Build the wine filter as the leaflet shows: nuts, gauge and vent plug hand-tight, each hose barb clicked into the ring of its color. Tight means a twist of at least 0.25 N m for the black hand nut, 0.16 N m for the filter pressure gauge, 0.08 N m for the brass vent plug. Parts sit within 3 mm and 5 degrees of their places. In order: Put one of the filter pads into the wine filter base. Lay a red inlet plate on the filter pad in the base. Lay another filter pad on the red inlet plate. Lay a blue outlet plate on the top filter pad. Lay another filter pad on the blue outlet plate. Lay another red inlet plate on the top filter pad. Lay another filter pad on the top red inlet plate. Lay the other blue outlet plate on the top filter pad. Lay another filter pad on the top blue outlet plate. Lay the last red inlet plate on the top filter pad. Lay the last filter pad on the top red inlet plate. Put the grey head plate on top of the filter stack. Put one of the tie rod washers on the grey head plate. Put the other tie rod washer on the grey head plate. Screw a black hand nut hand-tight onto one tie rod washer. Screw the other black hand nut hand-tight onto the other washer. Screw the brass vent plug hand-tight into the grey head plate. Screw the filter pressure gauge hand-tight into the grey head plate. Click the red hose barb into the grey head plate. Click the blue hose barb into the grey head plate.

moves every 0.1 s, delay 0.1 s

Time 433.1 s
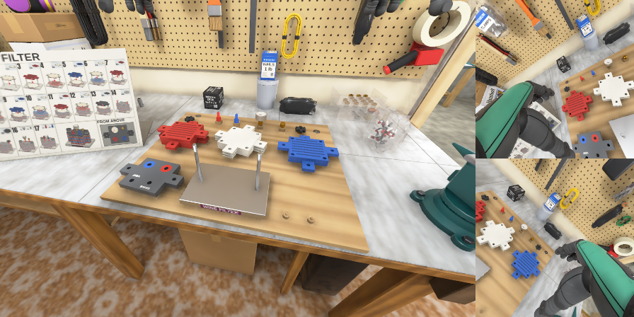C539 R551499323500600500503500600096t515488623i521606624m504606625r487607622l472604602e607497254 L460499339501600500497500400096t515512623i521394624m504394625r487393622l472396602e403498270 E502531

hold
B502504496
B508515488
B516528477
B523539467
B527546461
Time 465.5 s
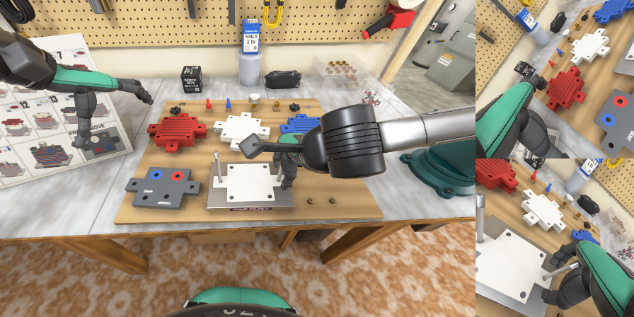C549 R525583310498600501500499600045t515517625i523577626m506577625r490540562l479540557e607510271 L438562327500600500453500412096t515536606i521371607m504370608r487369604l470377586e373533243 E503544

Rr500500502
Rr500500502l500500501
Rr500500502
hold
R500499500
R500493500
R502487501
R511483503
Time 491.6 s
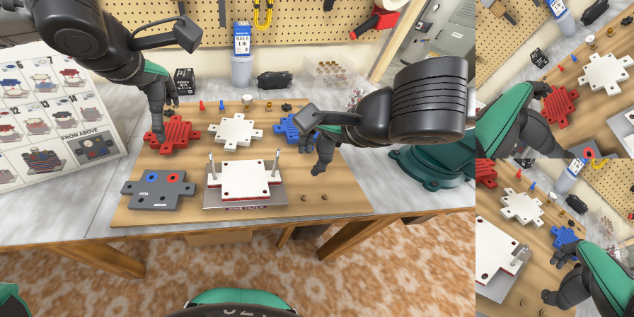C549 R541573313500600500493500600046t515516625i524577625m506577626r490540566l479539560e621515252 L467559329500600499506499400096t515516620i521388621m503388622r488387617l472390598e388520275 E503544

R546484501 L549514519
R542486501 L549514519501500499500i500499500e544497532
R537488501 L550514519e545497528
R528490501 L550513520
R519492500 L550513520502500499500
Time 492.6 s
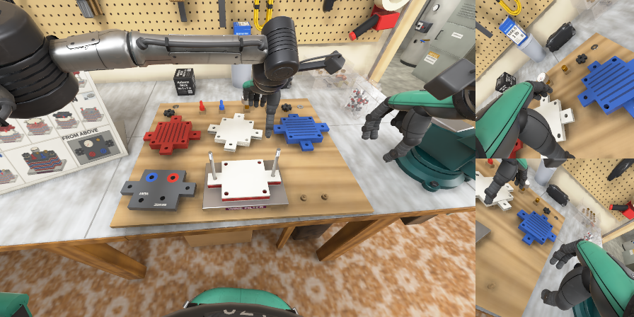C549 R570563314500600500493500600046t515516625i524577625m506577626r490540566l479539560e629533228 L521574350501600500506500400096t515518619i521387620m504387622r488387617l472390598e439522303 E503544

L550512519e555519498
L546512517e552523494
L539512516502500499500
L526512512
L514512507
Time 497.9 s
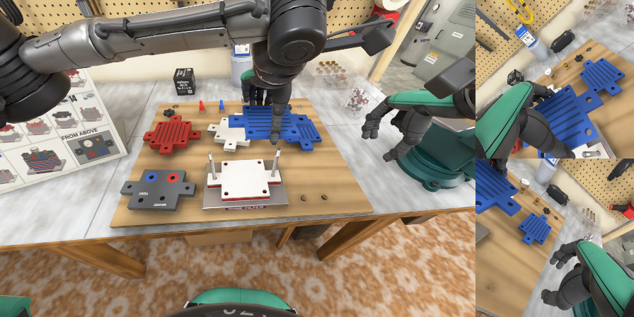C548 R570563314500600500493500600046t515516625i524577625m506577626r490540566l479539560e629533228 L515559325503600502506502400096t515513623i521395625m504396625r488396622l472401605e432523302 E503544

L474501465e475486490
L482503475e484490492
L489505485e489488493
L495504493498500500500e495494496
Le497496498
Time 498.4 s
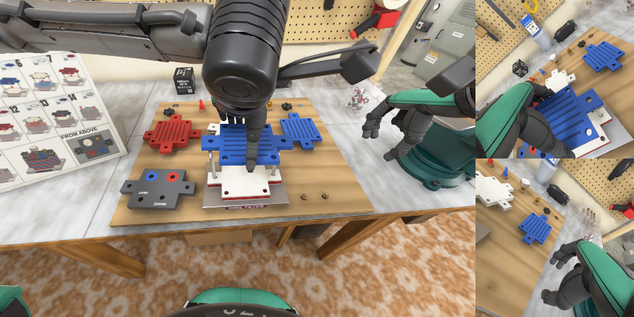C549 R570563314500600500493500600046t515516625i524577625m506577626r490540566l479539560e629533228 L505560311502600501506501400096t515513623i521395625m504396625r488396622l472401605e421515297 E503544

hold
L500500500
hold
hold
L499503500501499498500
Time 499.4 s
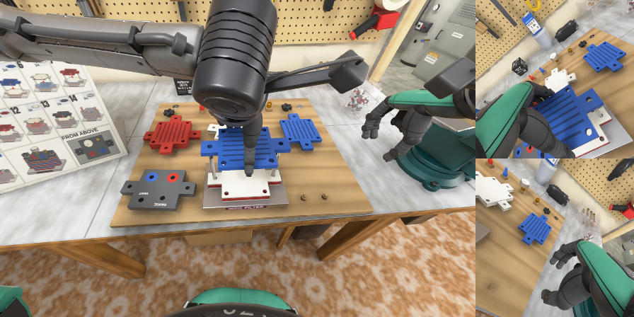C549 R570563314500600500493500600046t515516625i524577625m506577626r490540566l479539560e629533228 L504562311506600503508502400096t515513623i521395625m504396625r488396622l472401605e419515297 E503544

hold
L500501500
L500504500
L500505500
L499505500
hold
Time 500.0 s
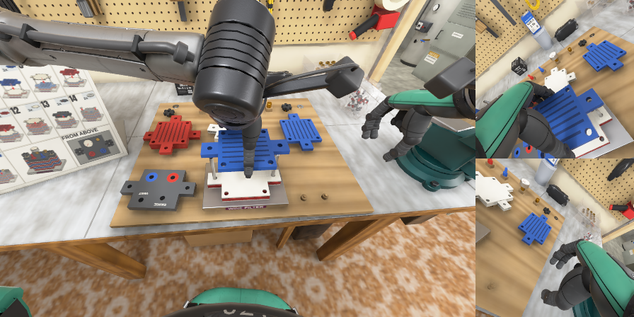C549 R570563314500600500493500600046t515516625i524577625m506577626r490540566l479539560e629533228 L504564311505600503508502400096t515513623i521395625m504396625r488396622l472401605e418516297 E503544

L500501500
Lt501490503i499506502
hold
L500500500500500499500
L500504500500500498500
L499510499499500497500
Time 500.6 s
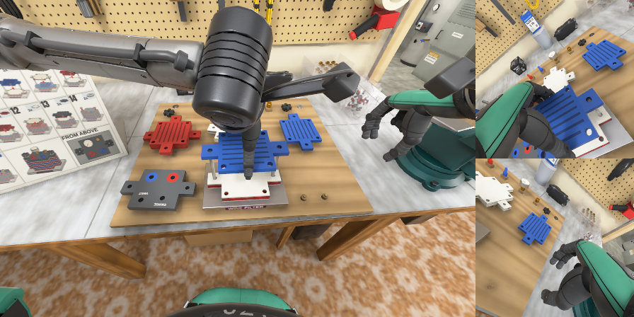C548 R570563314500600500493500600046t515516625i524577625m506577626r490540566l479539560e629533228 L504565311506600503508502400096t515514622i521396625m504396625r488396622l472401605e418517297 E503544

L499517499
L500521500
L501524500
L501525500
L500524500e502507502
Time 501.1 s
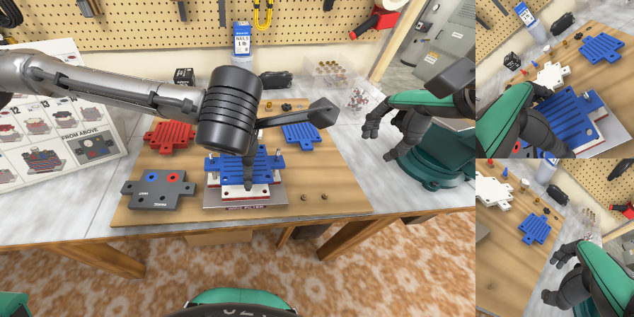C549 R570563314500600500493500600046t515516625i524577625m506577626r490540566l479539560e629533228 L505575311508600502508501400096t515513623i521396625m504396625r488396622l472401605e417522298 E503544

L500522500t500493502i500504501l500501501
L500517499t500498501i500501500m500501500r500501500l500500501
L500512499t500501500i500499500m500499500r500499500l500500499
L500507500t500502499i500496499m500498500r500498500l500498499
Lt500502499i500496499m500497500r500497500l500499499
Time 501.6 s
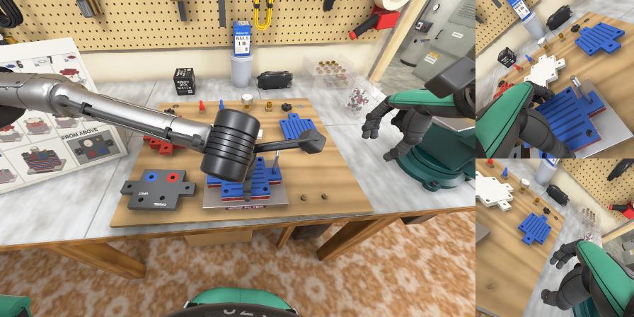C549 R570563314500600500493500600046t515516625i524577625m506577626r490540566l479539560e629533228 L505585311509600502508501400096t515515622i521397625m504396625r488396622l473403606e418526299 E503544

Lt500502499i500497499m500497499r500497499
Lt500505497i500493496m500493496r500493497l499490494
Lt500506496i500492496m500492496r500492496l499488493
Lt500503498i500493496m500494497
Lt500499500r500497498
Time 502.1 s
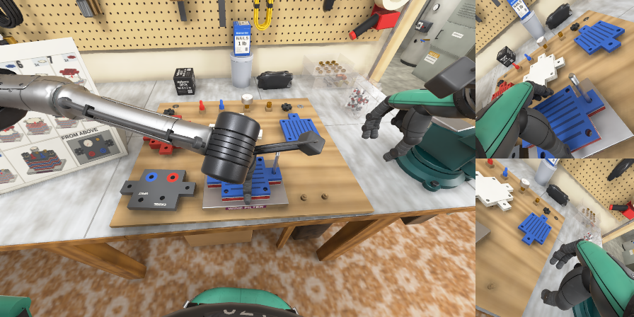C549 R570563314500600500493500600046t515516625i524577625m506577626r490540566l479539560e629533228 L505585311509600502508501400096t515522618i521391623m504387622r487387618l473395602e418526299 E503544

Ll500496497
hold
Ll499496497
hold
Ll499496497
hold
L500494499i501496497
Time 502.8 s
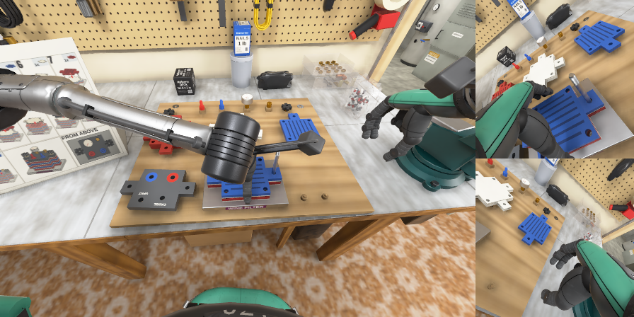C549 R570563314500600500493500600046t515516625i524577625m506577626r490540566l479539560e629533228 L505585311509600502508501400096t515520619i521390622m504386621r487385617l473393600e418526299 E503544

L500487499i501496497l499496497
L500476500i500496497
L499466500i500496497l499496497
L497458502i500496497l499496497e495480494
L494456505t500499501i500497498m500501501r500501501l499497498e491479491
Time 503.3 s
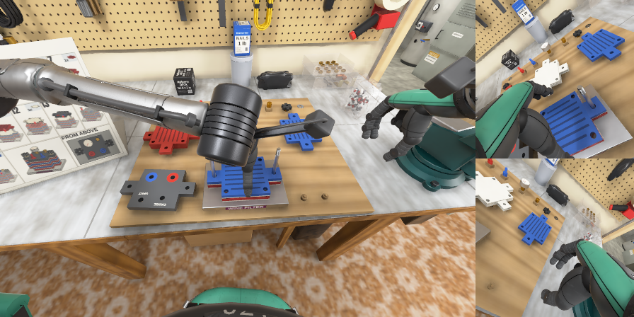C549 R570563314500600500493500600046t515516625i524577625m506577626r490540566l479539560e629533228 L505575311509600502508501400096t515520619i521390622m504386621r487385617l473391599e417523298 E503544

R499494500 L491464508500504500500
R497487501 L488477509499508501500l500499499
R490487504500506500500e498481512 L486484511500512501500
R481498507500514500500e496470522 L484493512500516500500
R474504508501518500500 L483498512500518500500
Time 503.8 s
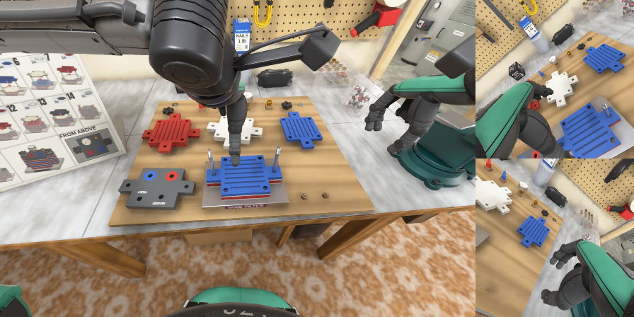C549 R568559314500600500497500600046t515516625i524577625m506577626r490540566l479539560e628530231 L499558315508600501497501400096t515519620i521391623m504387622r487386618l472389598e408516292 E503544

R472508509500520499500 L482502513500519501500
R472509510500520500500 L481504515500519501500
R472509511500520500500 L480505517500518501500
R472509511501520500500 L479506517500518500500
R471509510501520500500 L478506517500518500500
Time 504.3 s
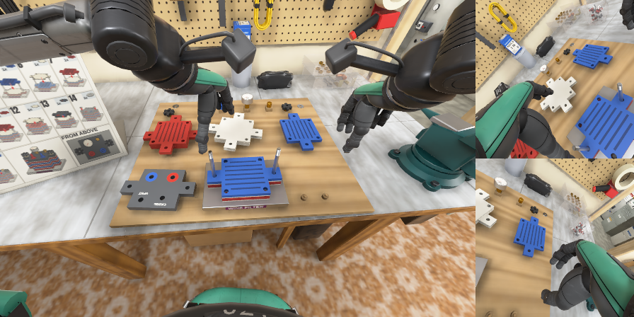C549 R554563320500600500532500595046t515516625i524577625m506577626r490540566l479539560e620511251 L490560323506600498463501407096t515519620i520391623m504387622r487386618l472389597e394524282 E503544

R471508510500519500500e460476541 L478507516500519501500
R472508510500519500500 L478507516500519501500
R472509510501520500500 L478507517501518500500
R472509510501520500500 L479507517501518500500
R472508510500519500500 L479507517501518501500
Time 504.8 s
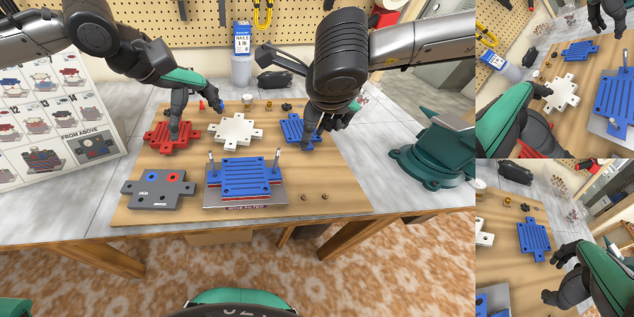C549 R538568325501600501564499577046t515516625i524577625m506577626r490540566l479539560e599500273 L478563332505600497434501425096t515519620i520391623m504387622r487386618l472389597e386530274 E503544

R472508510500519500500 L479506517501519501500
R472509510500520500500 L478506517501519500500
R472509510500520500500 L478507516501518500500
R471509511500519500500 L478507516501518500500
R471509511501519500500 L479506517501519501500
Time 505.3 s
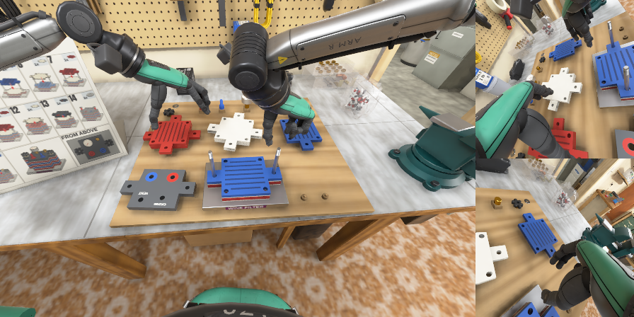C549 R523573330501600500588499548046t515516625i524577625m506577626r490540566l479539560e576502287 L466567341503600497413501452096t515519620i520391623m504387622r487386618l472389597e385533273 E503544

R472508510501519499500 L480507516501519501500e508501511
R473508510500519499500 L481508515501518501500
R472509510500519500500 L483510514501518500500
R471509511501519500500e460524507 L485512512501518500500
R471509511501519500500e462532507 L487518509500513501500
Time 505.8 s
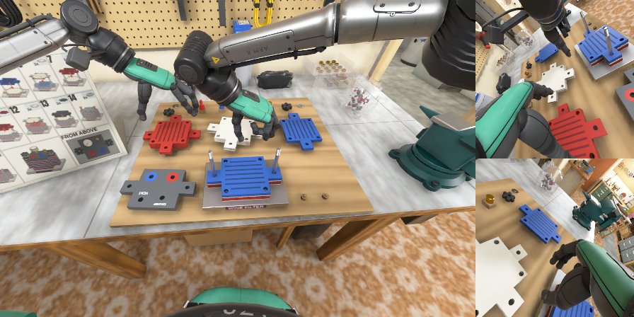C549 R507578336502600499599498514046t515516625i524577625m506577626r490540566l479539560e554510294 L456572350502600498401502484096t515519620i520391623m504387622r487386618l472389597e389535278 E503544

R473509510501519500500e462533502 L489525508500506501500
R479511508501515500500e466524498 L493527505
R486511506501510500500e474513495 L497521502
R493509503 L500513500
R498503500501501501500
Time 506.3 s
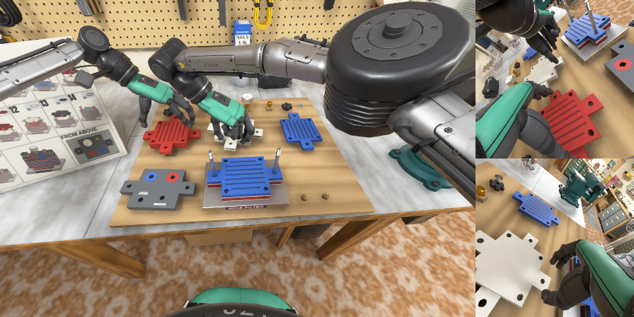C549 R495584340503600499599497484046t515516625i524577625m506577626r490540566l479539560e535524294 L451584353501600498400501496096t515519620i520391623m504387622r487386618l472389597e392539281 E503544

R501501500
hold
hold
R500503499 L500503500
R500508497 L501508500t500498501i501499499m500502501r500502501l500501501
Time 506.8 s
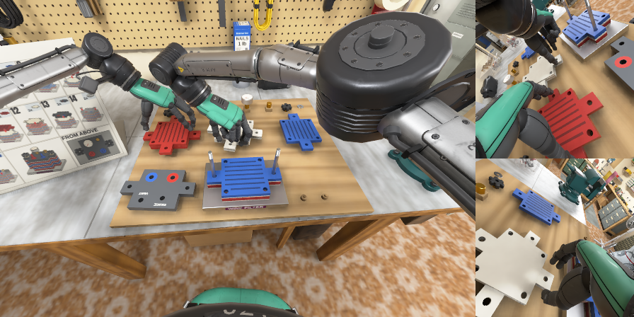C549 R494585341502600500599498483046t515516625i524577625m506577626r490540566l479539560e533524294 L451585354501600498400501496096t515519620i520391623m504387622r487386618l472389597e392540281 E503544

R500512498e503511502 L501511500t500492504i501508503m500508504r500507504l500507505
R500512499e503513502 L501512500t500487504m500513503r500513503l500510507
R500509500 L500508500t500489503i500506501m500511502l500507504
L499504499t500499500i500499500m500504500r500504500l500503502
L499504499t500501499i499500500m500500501r500502501l500502501
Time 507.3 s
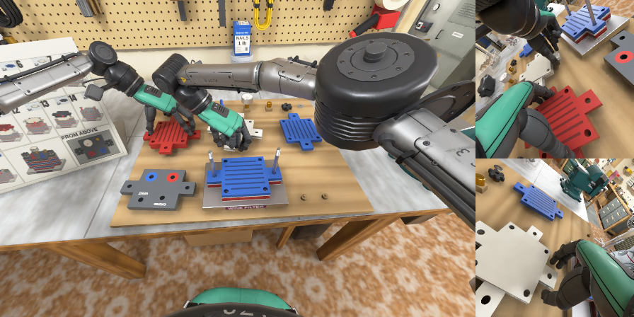C549 R494590340502600500599498483046t515516625i524577625m506577626r490540566l479539560e534528295 L451589354502600498400501496096t515513622i522397625m504396625r487397621l472398603e392541281 E503544

Lt500496501i500502501m500501501l500503502
Rt500502500i500499500m500498500 Lt500492502i500504501
Rt500507500i500493500m500493500 Lr500501500
Rt500508500i500492500m500496500 Lt500492502i500504501m500503500l500501501
Rt500506499i500498500m500498499r500500499l500500499 Li500505501m500504500
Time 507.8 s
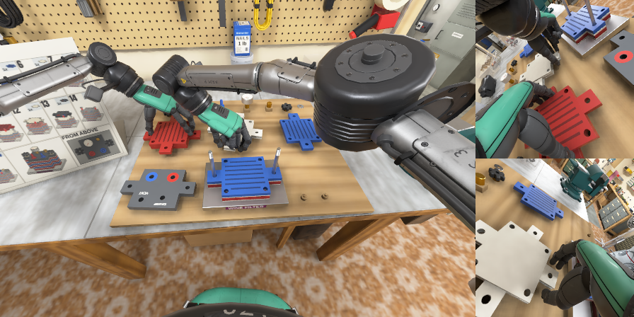C548 R494590340502600500599498483041t515518625i524575625m506574626r490540566l479539560e534529295 L451589354502600499400502496096t515513622i521397625m504396625r487397622l472401605e392541281 E503544

Rt500502500i500498500m500497500r499500500l500500499 Lr500502501
Rt500504500i500496500m500495500l501500500
Rl500500501
Rt500503499i500499499m500499499
Rt501508498i499498499m500497499r501500498l500500498
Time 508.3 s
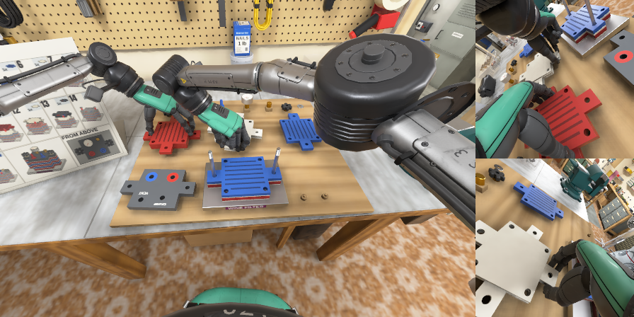C548 R494590340502600500599498483029t515524625i524569626m506569626r489540566l479539560e534528295 L451589354502600499400502496096t515512622i521397625m504396624r487397622l472402605e392541281 E503544

Rt501514497i499495499m500495498r501500497
Rt501513497i499494499m500494498l501501497
Rt501513497i500492499m500493498r500500497l501501497
Rm500492498r500500497
Rr500500497l500500498 L499501502
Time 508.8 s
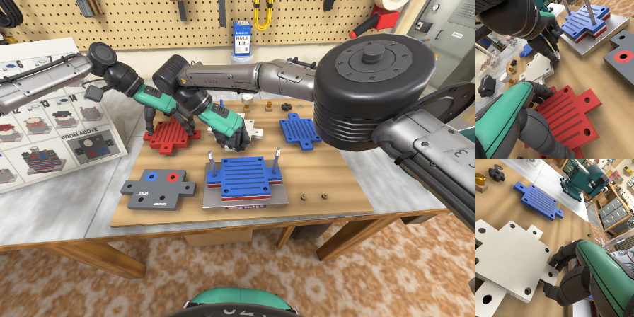C549 R494590340502600500599498483027t515526624i524569625m506569625r490540562l479540556e534528295 L451589354502600499400502496096t515512622i521397625m504396624r487397622l472402605e392541281 E503544

Rt501513497r500500497l500500498 L499498504
L499497512
Rr500501497l500501498 L499497521t499494501i500505502r500501500
L500500520t499497501i500502501m500501501
L500503514t500501500i500501500m500499500r500499500
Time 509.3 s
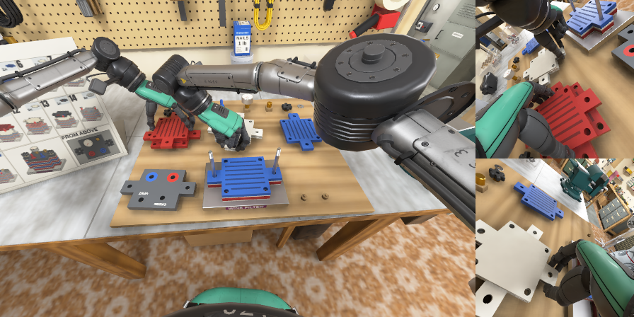C549 R494590340502600500599498483027t515526624i524568626m506568625r491541558l479541553e534528295 L451589360501600498400501496096t516512623i521396625m504396625r487396622l472402605e395541285 E503544

Rt501514496r499501499l500501498 L500503507t500501500i500499500l500499500
Lt500492502i500499500m500502500r500501500l500498499
L499503500t499490503i499500500m500502501r500506500l500501500
Rr500501499 L500504500t499486503i499504501m500503500
L500504500t499485504i500508503m500504501r500502501
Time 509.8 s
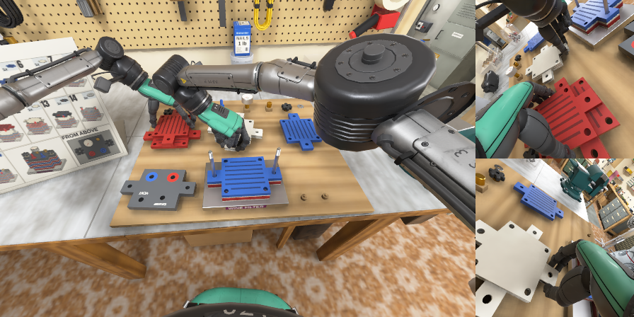C549 R494590340502600500599498483027t515526624i524568626m506568625r490542557l478542551e534528295 L451590363501600498400501496096t515513623i521395624m504396625r487397621l472403606e399542288 E503544

L500504500i500507502r500503501
hold
Li500505501r500501500
Lt500484503r501501500
hold
hold
